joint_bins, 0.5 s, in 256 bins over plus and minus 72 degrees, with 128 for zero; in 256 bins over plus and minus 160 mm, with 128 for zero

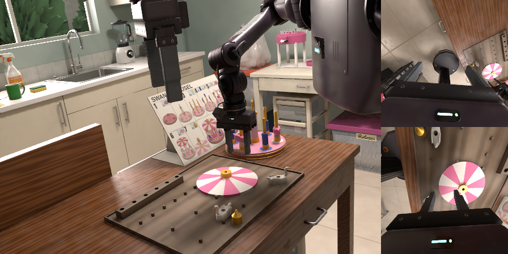R joints 78 93 -106 131 -68 -18 71, 270 -349 150, -1 -1 -100, 81 -58 0, 46. L joints 149 30 -126 106 -77 46 167, 444 159 478, 0 0 -100, 21 -98 0, 110. Torso joints 807. Base. Camera 424 702 586, -1 -95 -31, -99 6 -13

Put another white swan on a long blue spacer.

125 78 126 111 129 124 172 107 128 128 128 128 128 128 128 255 127 128 128 128
